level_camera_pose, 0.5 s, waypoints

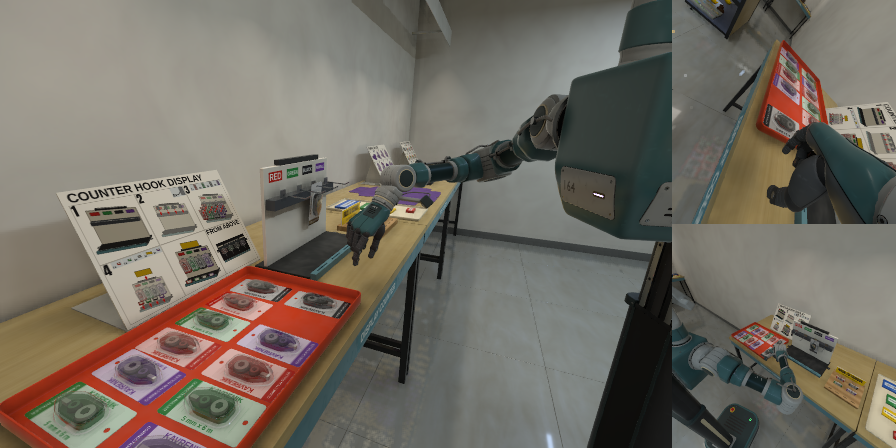R 78 320 788, -14 98 11, -65 -1 -76, 33, tips 15 14 124, 15 80 125, 6 44 74, -10 41 66, -21 39 60. Base. Camera 400, 1 28 96, 100 -2 0
R520580447486598511435499424033t500500500i500500500m500500500r500500500l500500500 B500500500

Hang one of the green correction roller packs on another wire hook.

R519580447486598511435500424033t500499500i499500500m500499500l501500499 B565610570
